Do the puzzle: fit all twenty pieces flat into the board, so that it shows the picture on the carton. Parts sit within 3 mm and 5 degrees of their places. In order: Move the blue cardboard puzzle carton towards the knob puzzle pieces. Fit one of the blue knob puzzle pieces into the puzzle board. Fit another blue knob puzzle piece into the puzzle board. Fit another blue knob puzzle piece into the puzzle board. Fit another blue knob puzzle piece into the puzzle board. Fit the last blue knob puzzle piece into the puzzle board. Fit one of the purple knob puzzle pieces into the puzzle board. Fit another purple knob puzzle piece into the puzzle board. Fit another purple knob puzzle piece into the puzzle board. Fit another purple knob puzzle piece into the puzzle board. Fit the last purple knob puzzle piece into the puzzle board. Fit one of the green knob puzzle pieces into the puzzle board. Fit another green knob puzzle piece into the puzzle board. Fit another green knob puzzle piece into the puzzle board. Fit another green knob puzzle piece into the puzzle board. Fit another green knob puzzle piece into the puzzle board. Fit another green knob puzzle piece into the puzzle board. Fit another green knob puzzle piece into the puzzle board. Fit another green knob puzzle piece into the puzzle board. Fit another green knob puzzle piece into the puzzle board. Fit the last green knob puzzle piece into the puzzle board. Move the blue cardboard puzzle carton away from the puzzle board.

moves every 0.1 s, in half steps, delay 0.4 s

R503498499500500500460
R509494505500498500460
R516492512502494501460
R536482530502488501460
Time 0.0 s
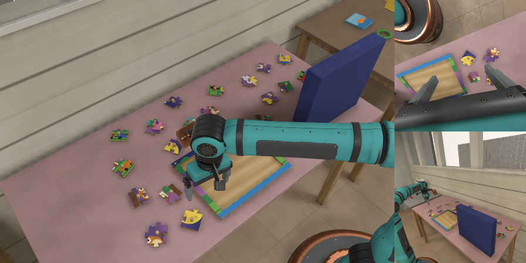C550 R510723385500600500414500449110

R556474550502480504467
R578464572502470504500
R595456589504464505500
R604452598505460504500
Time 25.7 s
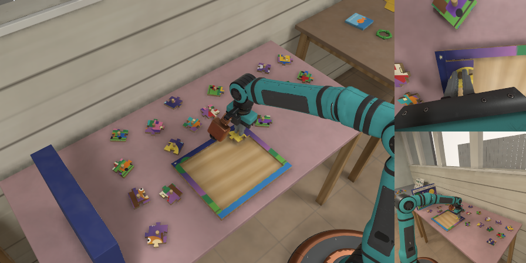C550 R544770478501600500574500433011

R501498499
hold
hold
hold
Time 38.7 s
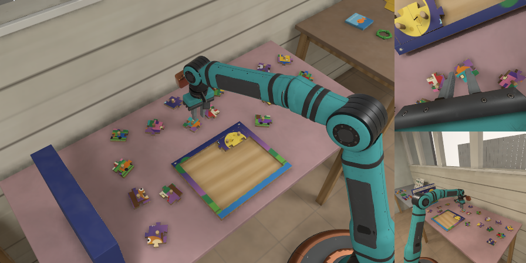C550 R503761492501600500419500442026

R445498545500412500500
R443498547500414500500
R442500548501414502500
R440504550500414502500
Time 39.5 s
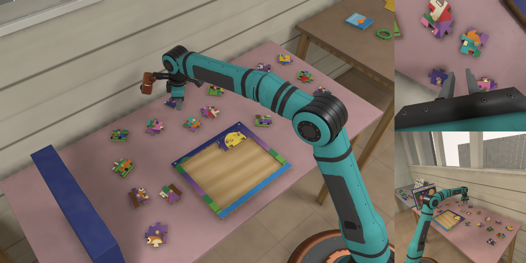C550 R484762507500600500505500400026

R467520530500456500500
R480512518500474500500
R491504509
hold
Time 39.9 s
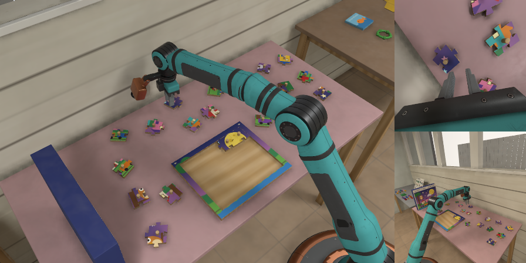C550 R474765516500600500549500413026

R502498501500498500500
hold
hold
R509498505
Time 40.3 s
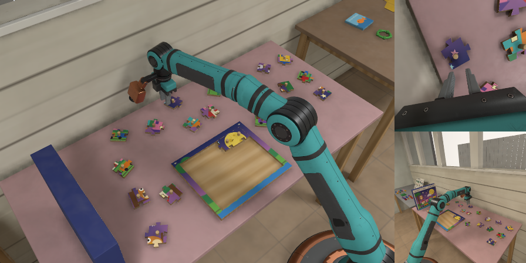C550 R470767519500600500562500421026

R518502512
R534514525
R542526531
R539530528
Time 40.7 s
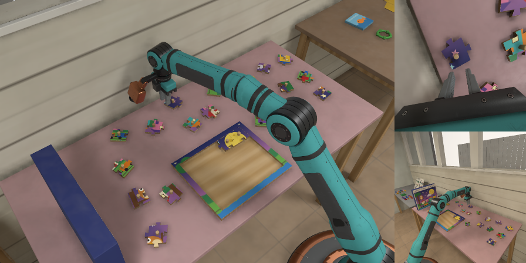C550 R470767519501600500562500422026

R529526521
R517516511
hold
hold
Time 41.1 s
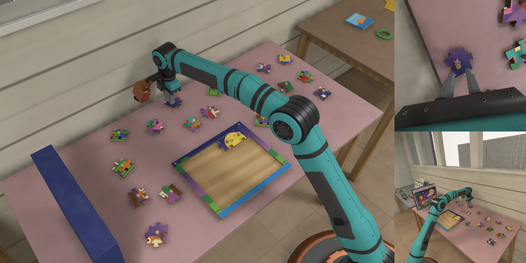C550 R475770523500600500562500422026

R503496500502500501474
hold
hold
hold
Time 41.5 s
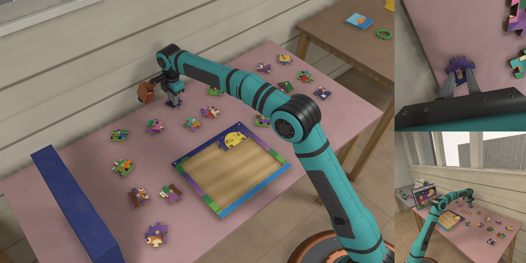C550 R477773525500600500562500422026

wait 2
R501484498
R502470497500502500500
R507448491500506500500
R514432483500514500500
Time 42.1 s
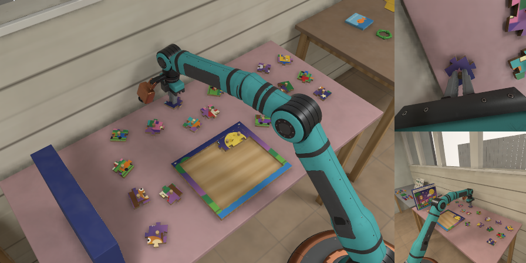C550 R477773525500600501562500422010

R525434464499528502500
R538446446499544502500
R551466426500560500500
R560480415500570500500
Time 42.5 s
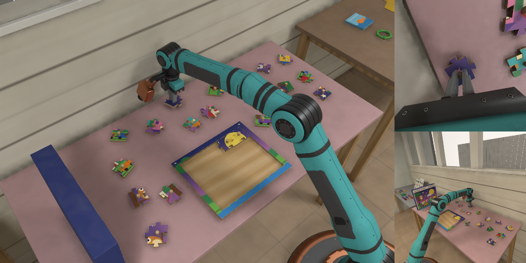C550 R478770525500600501561500421010

R565488407500576500500
R566492405500578500500
R566494403500578500500
R566496401500578500500
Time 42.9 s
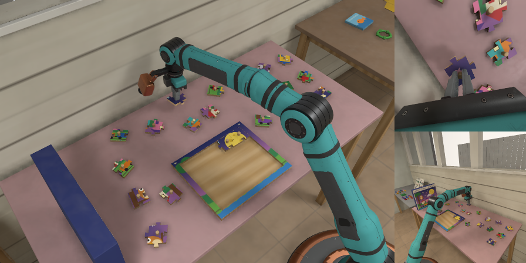C550 R482761517500600500543500410010

R567496402500578500500
R566494403500578500500
R567494403498578500500
R564496404498578501500
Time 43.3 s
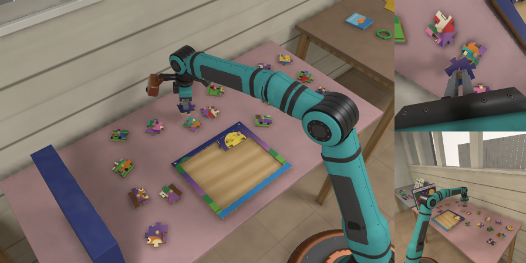C550 R493760502500600500501500400010

R565496403500578500500
R565498403500578500500
R564498406500576500500
R560504413500572500500
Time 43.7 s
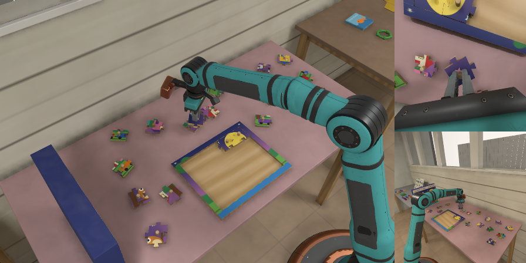C550 R503760486500600500457500410010

R551520428500560500500
R539536444500544500500
R525544466498528499500
R514540482
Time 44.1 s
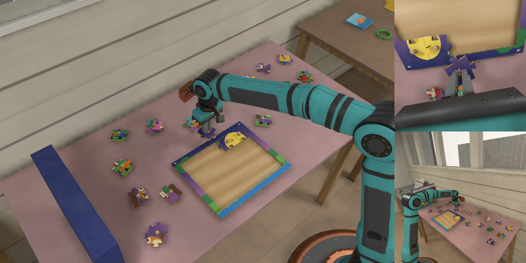C550 R513760471500600500422500437010

R507526494
hold
R503502499
R503498499
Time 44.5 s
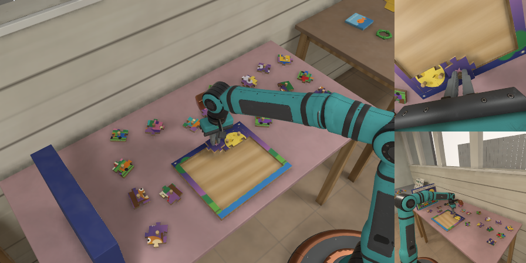C550 R520765460500600500407500462010

hold
hold
hold
R503498499
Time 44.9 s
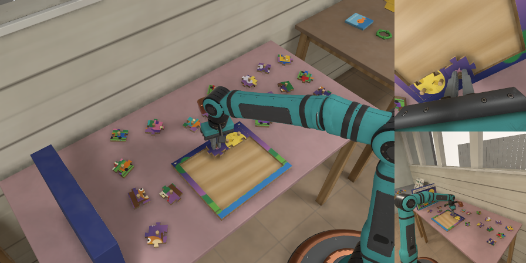C550 R521769460500600500407500464010

R503502499
R503506499
R503508499
R503510499
R503512499
R502512501
R502510501
hold
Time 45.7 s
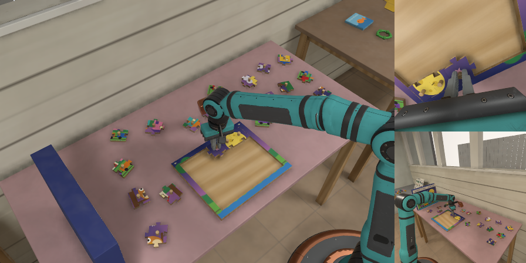C550 R521770460500600500407500464010

R503496499
hold
hold
hold
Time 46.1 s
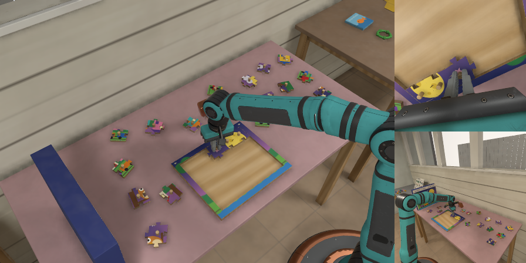C550 R521772460500600500407500464010

hold
hold
R500496500
R499496502500500500516
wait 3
R503496499
R504486500
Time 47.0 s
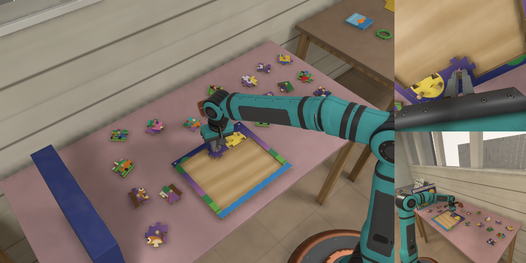C550 R521772460500600500407500464012

R510472502502502501500
R525454514502504501500
R545442528500510500500
R575448551500516500500
R602462570500522500500
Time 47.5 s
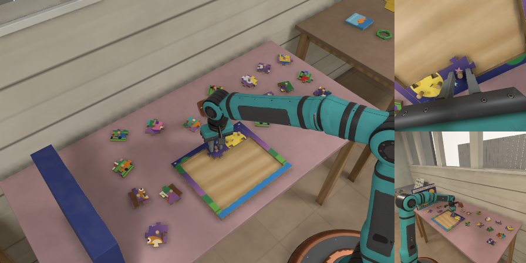C550 R521771460500600500407500464026

R624478585500526500500
R634486591500530500500
R637494594500530500500
R638496594500530500500
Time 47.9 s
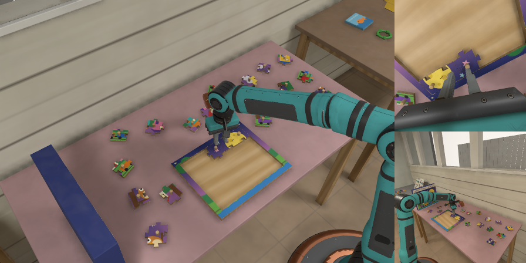C550 R526764464500600500405500469026

R639498595502530498500
R640498595502530498500
R639498595502530498500
R639498596500530498500
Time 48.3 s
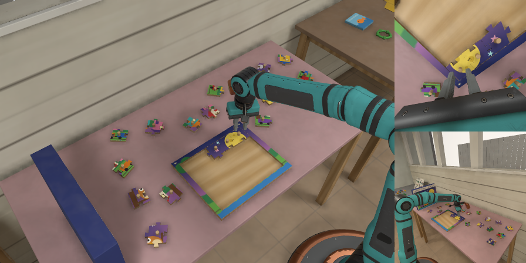C550 R547761478500600500401500484026

R639498596502530498500
R639498597502530498500
R638498595502530498500
R639498593502530498500
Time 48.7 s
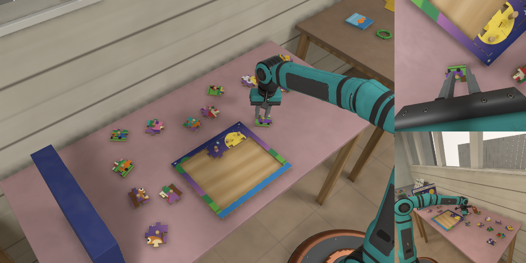C550 R569761494499600500400499501026

R638498594502530500500
R639498595502530500500
R639500596499530498500
R638502596499530498500
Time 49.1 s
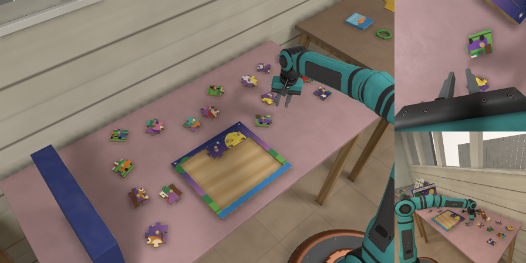C550 R592761509499600500402500518026

R638504596501530497500
R635506593501530497500
R624514585501528497500
R607522575502524499500
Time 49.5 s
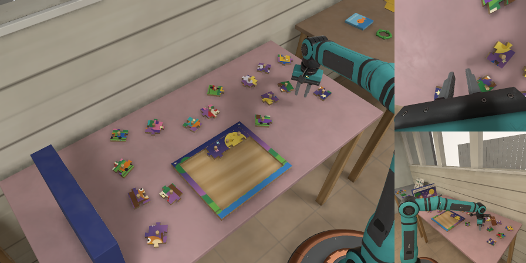C550 R614761525499600500406499535026

R578528554502518499500
R553526535502512499500
R527516518
hold
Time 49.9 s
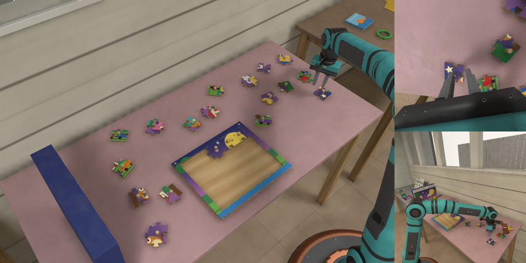C550 R636762540499600499414500550026

hold
hold
hold
hold
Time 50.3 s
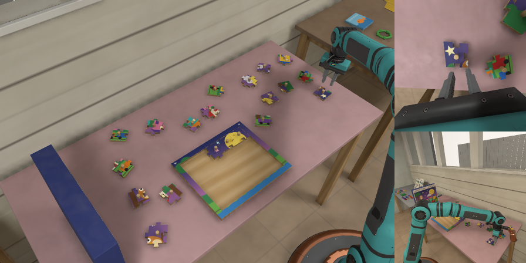C550 R647766548499600500418500558026

hold
R497498495
R495498496
hold
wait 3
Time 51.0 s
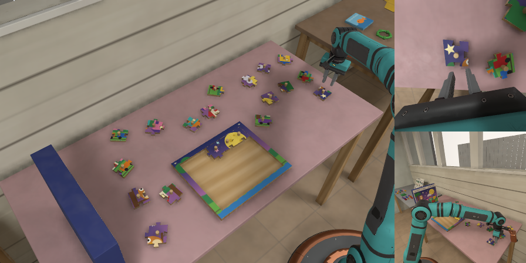C550 R647767548500600500418500558026

R495498489
R488504479
R477514465
R472524456
R474530460
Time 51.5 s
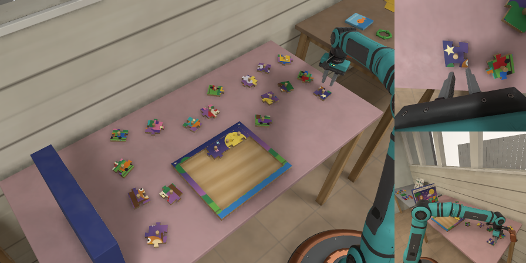C550 R647767548500600500418500558026

R481526469
R489516481
hold
hold
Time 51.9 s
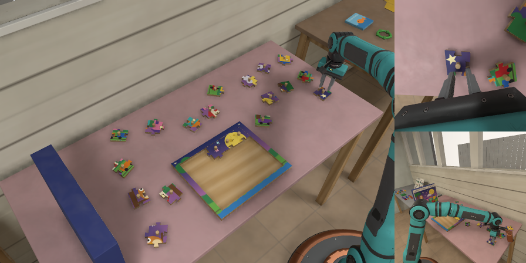C550 R643770543500600500418500558026

R499498498500500500474
hold
hold
hold
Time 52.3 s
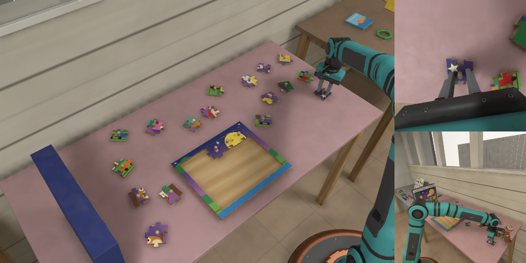C550 R641773540500600500418500558026

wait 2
R498484497
R495470493500498500500
R484448487500490500500
R469434477500480500500
R443436459500462500500
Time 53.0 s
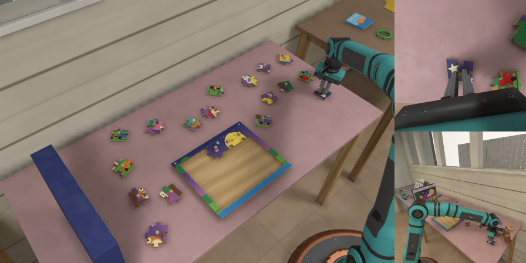C550 R641773540500600500418500558011

R418448443500446500500
R399468428500434500500
R389480422500428500500
R385490419500424500500
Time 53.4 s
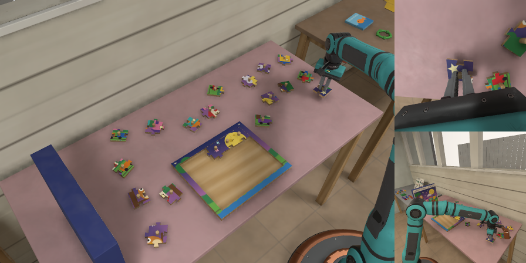C550 R638766538500600500415500552011

R384492419500422502500
R383496418500422502500
R383496417498424502500
R382496418498424502500
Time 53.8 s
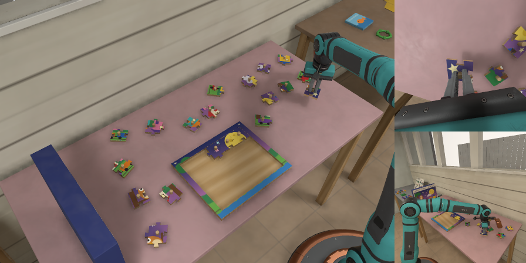C550 R622760527501600500402501518011

R383496418498424502500
R382496419499422502500
R383498420499422502500
R384498418499422502500
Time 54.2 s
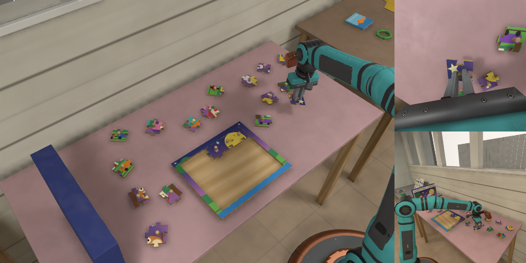C550 R603760514501600500404501474011

R384498418499424502500
R383496417499424501500
R383498418500424503500
R382498420499422503500
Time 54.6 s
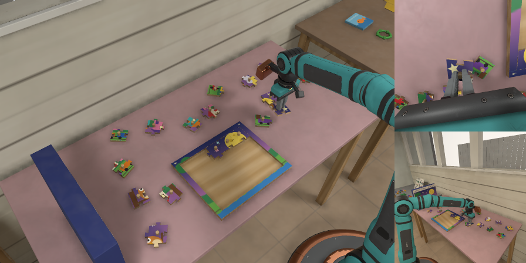C550 R584760501501600500424501435011

R383498421499422503500
R384498420498422501500
R384498418498424500500
R383498417498424500500
